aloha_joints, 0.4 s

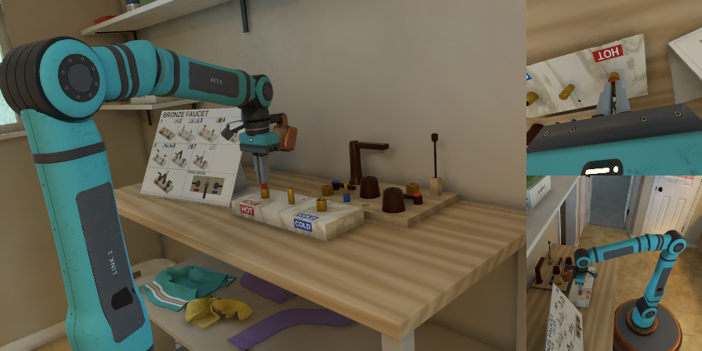R joints -24 -7 110 0 77 20, 538 208 95, 0 0 -100, -7 100 0, 7. Base. Camera -113 -763 382, 54 81 -23, 81 -58 -11
[-0.410, -0.121, 1.913, 0.001, 1.347, 0.343, 0.06, 0.000, 0.000, 0.000]

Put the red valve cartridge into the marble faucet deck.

[-0.409, -0.117, 1.919, 0.002, 1.340, 0.341, 0.00, 0.000, 0.000, 0.000]
